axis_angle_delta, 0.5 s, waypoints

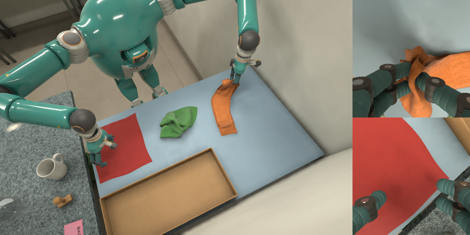R 478 -371 125, 12 -15 -98, 58 -79 19, 56, tips 0 -37 146, 12 36 147, -12 36 147. L 533 298 124, -2 3 -100, 71 -71 -3, 1, tips 0 12 146, 12 -7 147, -12 -5 146. Base. Camera 826 -230 833, -39 23 -89, 60 80 -5

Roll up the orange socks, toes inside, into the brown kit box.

right position: 0.0 0.0 0.0; gripper: 5.6; thumb: 0.0 -0.1 0.0; index: 0.0 0.0 0.0; middle: 0.0 0.0 0.0
left position: 3.1 -3.0 5.0; rotation: -0.02 -0.03 1.00 25.0; gripper: 0.0; thumb: 0.0 -1.6 -0.8; index: 0.0 1.3 -0.6; middle: 0.0 1.2 -0.6
base: 0.0 0.0 0.0
